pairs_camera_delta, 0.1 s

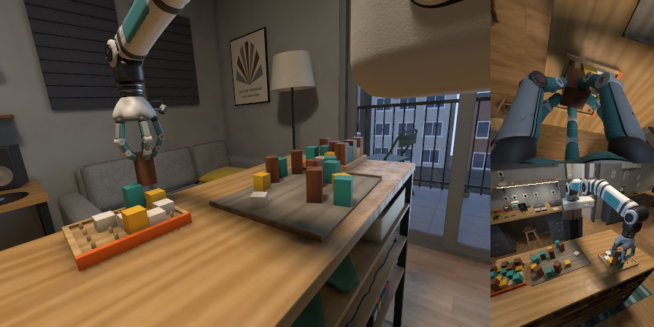R -283 -27 631, 7 98 20, 14 19 -97, 39, tips 0 -27 145, 26 -9 146, 17 24 147, -15 21 146, -24 -9 145. Base. Camera 257, -8 -97 -22

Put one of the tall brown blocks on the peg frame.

position x=+2 y=+23 z=+5 grip=-15 thumb thumb_x=+0 thumb_y=+6 thumb_z=-2 index index_x=-13 index_y=+7 index_z=-7 middle middle_x=-11 middle_y=-14 middle_z=-8 ring ring_x=+9 ring_y=-12 ring_z=-7 little little_x=+10 little_y=+8 little_z=-6 | base forward=+0 left=+0 turn_left=+0.0
